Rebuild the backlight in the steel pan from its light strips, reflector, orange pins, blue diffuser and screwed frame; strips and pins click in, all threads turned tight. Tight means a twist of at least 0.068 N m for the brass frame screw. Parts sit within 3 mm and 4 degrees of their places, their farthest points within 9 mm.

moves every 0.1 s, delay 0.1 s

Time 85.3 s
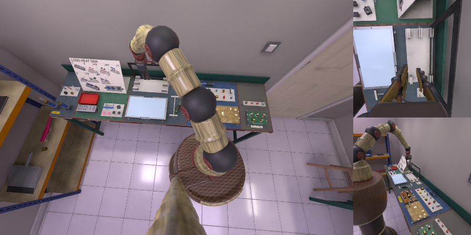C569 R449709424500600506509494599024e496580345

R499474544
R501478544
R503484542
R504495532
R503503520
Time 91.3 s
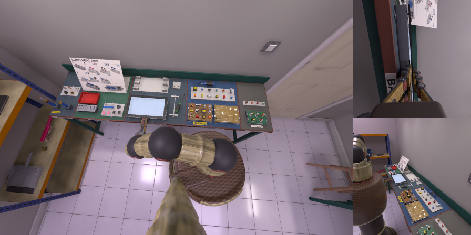C569 R442755350508498600500400498003e464656276

hold
hold
R502499500
R502499500500500500510
R502499499500500500505
hold
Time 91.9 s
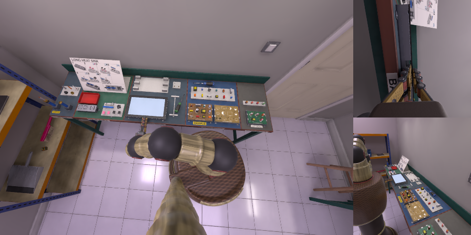C569 R442756350508497600500400497003e464656276

hold
R501499500499500500500
R501499501494500501500
R501498500490500501500
R502497500490500501500
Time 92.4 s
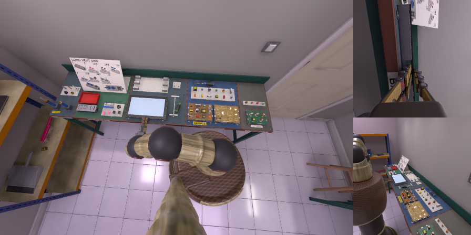C569 R442756350508503600500400503010e464651276

R502498499493500501500
R501498494
R500499490
R500499489
R501496490
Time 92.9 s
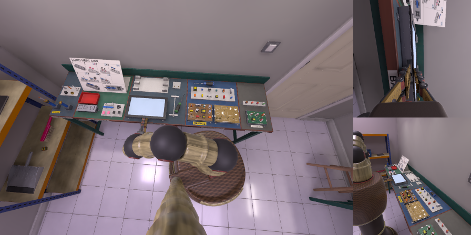C569 R441756347508511599501401511011e463647274

R502486494499500500500
R502475499497500500506
R504471509490501501500
R506471517483501501500
R507474523478500502500
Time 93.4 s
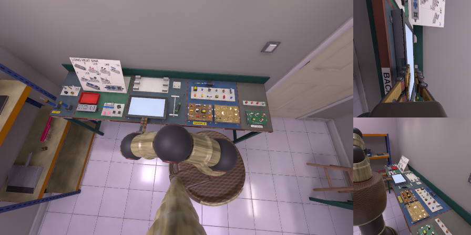C569 R443747348508522597502402522011e466626277

R507479525475501502500
R507481526473501502500
R508481528471500502500
R512482530470500502500
R516485530469501502500
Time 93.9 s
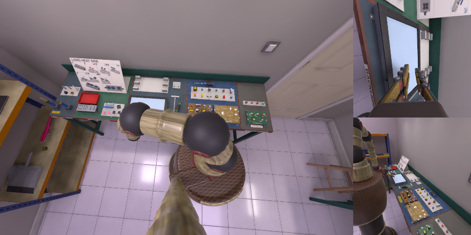C569 R446737362506566575505425566017e481591296

R519489528471501502500
R520493524476500502500
R522497520480500502500
R522498518482501501500
R521498516485500501500
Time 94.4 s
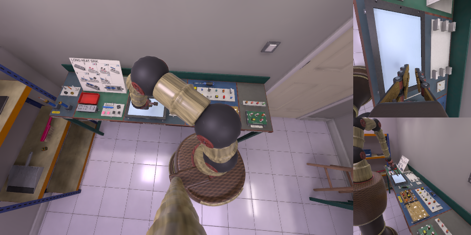C569 R456733375503593537508463593017e489573319

R519500514487500501500
R520500512489500500500
R519499512490500500500
R522499514489500501500
R532500519488500501500
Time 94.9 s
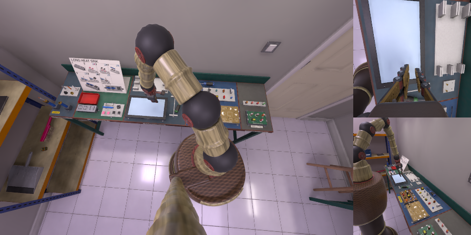C569 R467733382501599515509485599017e494570337

R542501524489499501500
R547501525493499501500
R548501524497500501500
R549502521
R548502522
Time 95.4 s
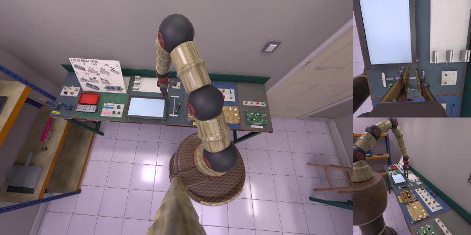C569 R490735394499600500509500600017e511573349

R546503525e527510521
R541505531
R530509540
R517514544
R504514546
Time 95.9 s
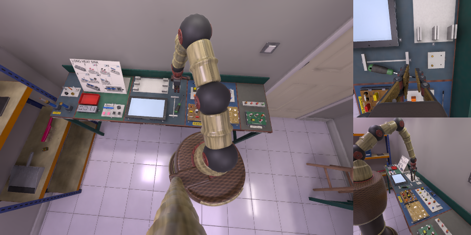C569 R510741411499600500509500600017e523583359

R497514540501500499500
R496514526
R498512512
R500505504
R500500500
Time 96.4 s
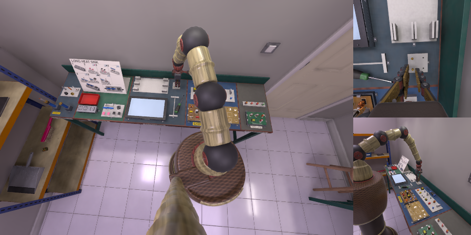C569 R510749426500600500509500600017e524595364

hold
hold
hold
hold
R500498500
R499498500
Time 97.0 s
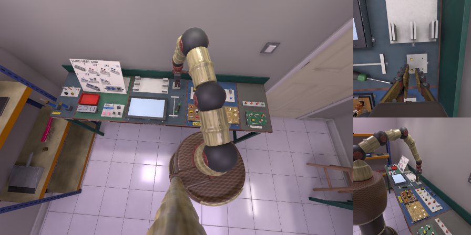C569 R510749427500600501509499600017e523595364

hold
hold
hold
R502507498
R503515498
R503517498
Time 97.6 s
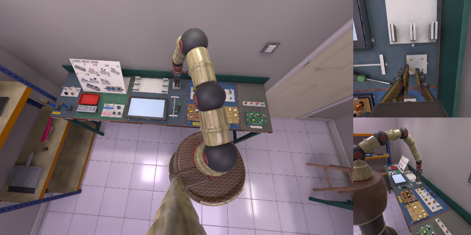C569 R509752427500600501509499600017e523598365

R501512500500500500483
R501506499
hold
hold
hold
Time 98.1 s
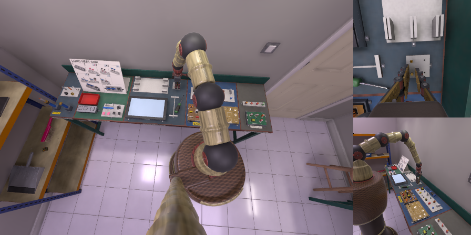C569 R510757426500600501509499600010e523601366

hold
hold
hold
hold
hold
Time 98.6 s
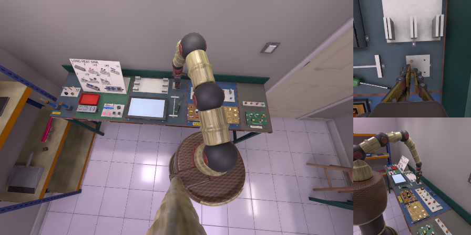C569 R510757426500600500509500600007e523601366

R501496499
R500488498
R500478495500497500500
R497475482500488500500
R493478468500478500500
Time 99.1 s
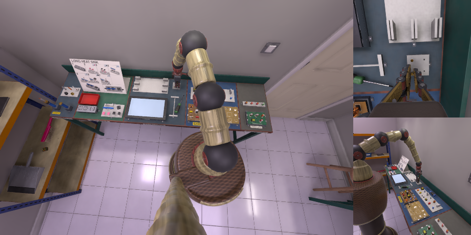C569 R509751425500600501505499600007e523593363

R490482458500471500500
R488484455499467500500
R487487454499465500500
R486490456499465500500
R484493458499464500500
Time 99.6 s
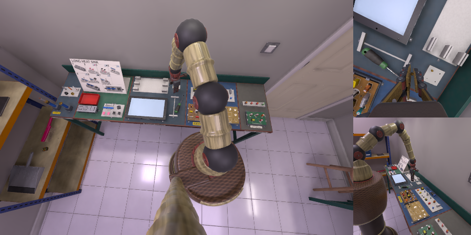C569 R503743403500600501449499586007e517579354

R483496461499464500500
R482498463500464500500
R482498464500464500500
R482498463499464500500
R482498464499465500500
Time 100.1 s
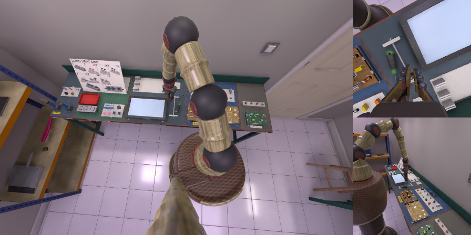C569 R492742383500600501406500534007e507574346

R484502466499467501500
R486506473500472501500
R492512482500482500500
R497515492500492500500
R500509497
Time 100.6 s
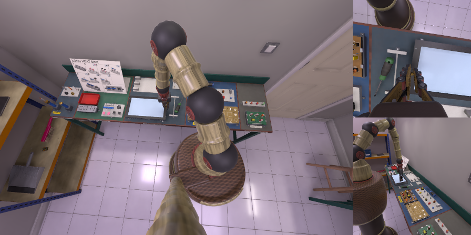C569 R485746369500600500401500486007e499577344

R501502499500500501500
hold
hold
hold
hold
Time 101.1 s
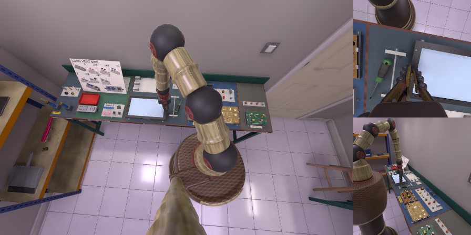C569 R485748369499600500401499486007e499577344

R501500500500499500500
R501502501500497500500
R501503501500495500500
R501503500
R501504500500498500500
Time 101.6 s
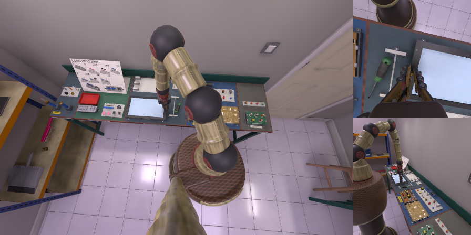C569 R485749369500600500402500481007e499579344

R501504500
R502504500
R502504499
R502503499
R501498499
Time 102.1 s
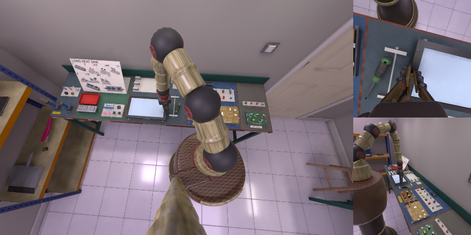C569 R485752369499600500402499480007e498581345

hold
hold
hold
hold
hold
R499499499500524501500
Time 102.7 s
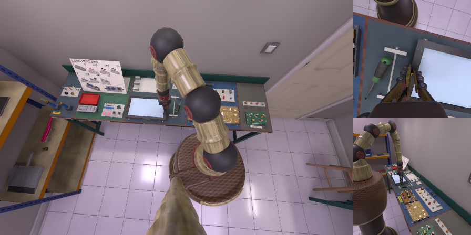C569 R485752369500600500402500480007e498581345

R498499499500548501500
R497499500500557500500
R497499501500559500500
R498499501500559501500
R498499502499558501500
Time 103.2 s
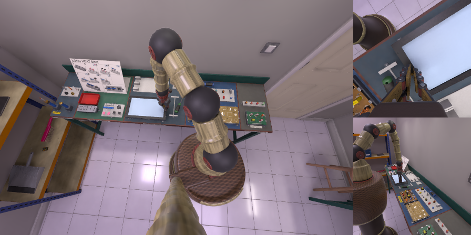C569 R483752370500600501431499572007e498581345

R499499502499558501500
R500499502499559500500
R501499502500559500500
R502500502500558500500
R503500502500558501500
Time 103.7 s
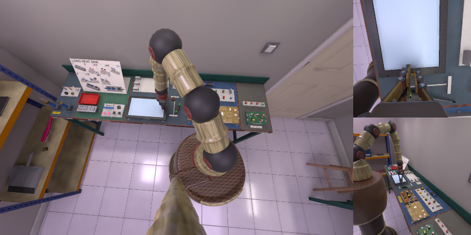C569 R483752372500600500532499595007e498582345

R503500502500559501500
R504500501500559500500
R504500500500559500500
R504500499500559500500
R504500499500556500500
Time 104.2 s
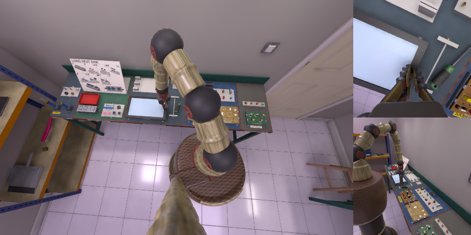C569 R484752373501600500599499514007e498582345

R504500498500542500500
R502500498500528501500
R502500498500521501500
R502500498500519500500
R502500498500519500500
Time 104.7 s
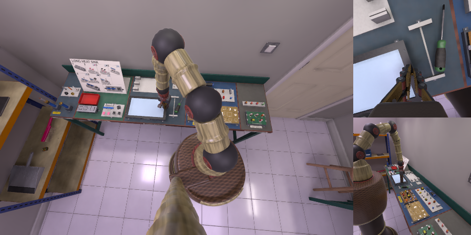C569 R485752373501600500591499459007e499582346

R502500498500522500500
R502500497500536501500
R503500496500550501500
R502500495500557501500
R502500495499558501500
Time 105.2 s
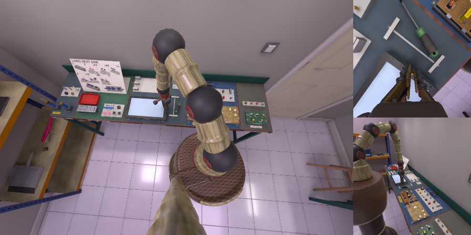C569 R486752372501600500539500408007e500582345

R501500495499558501500
R500500495500559500516
R499500495500559500500
R499500496500550501500
R500498499499510500500
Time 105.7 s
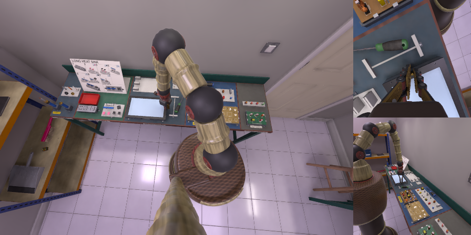C569 R486752370500600500439500420007e500582345

R501497501499466500500
R501497503500445500500
R501498504501441501500
R500498505501441501500
R500498503500441500500
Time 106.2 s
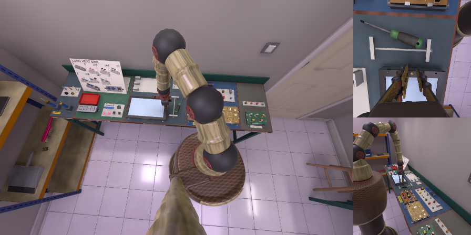C569 R486752372500600500522499402023e500582345

R499498502500441500500
R499498502500441500500
R499498501500442500500
R498498501501442500500
R498498500501441500500
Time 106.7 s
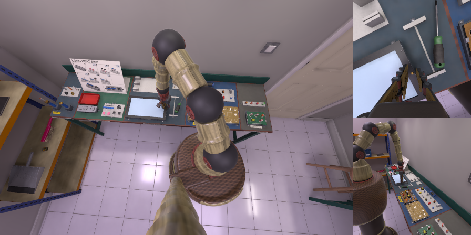C569 R485752373501600500597499475023e500582345

R498498499500441500500
R498498498500442500500
R498499498500442500500
R498499497500442500500
R499498497500441500500
